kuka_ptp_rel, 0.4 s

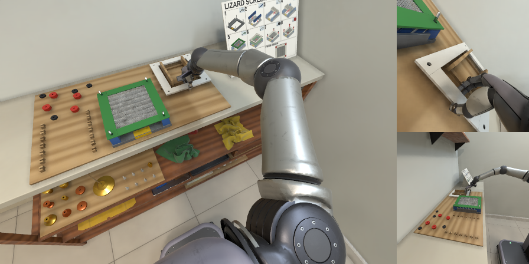R joints 108 36 44 61 -72 -32 21, 675 -262 909, 0 0 -100, 100 0 0, 28, tips 13 19 105, 20 60 105, 5 59 106, -8 34 55. Torso joints 754. Base. Head -27 56. Camera 116 -34 1416, 50 -25 -83, -45 -89 0

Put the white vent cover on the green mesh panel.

PTP_REL {A1 0.76, A2 0.49, A3 -0.03, A4 1.40, A5 -2.72, A6 0.52, A7 2.84}
GRIP(9.4)
SET_thumb({thumb_x 2.9, thumb_y 26.1, thumb_z -11.1})
SET_index({index_x -2.3, index_y -13.5, index_z -4.0})
SET_middle({middle_x -0.6, middle_y -12.6, middle_z -6.0})
SET_ring({ring_x 0.0, ring_y 0.0, ring_z -3.5})
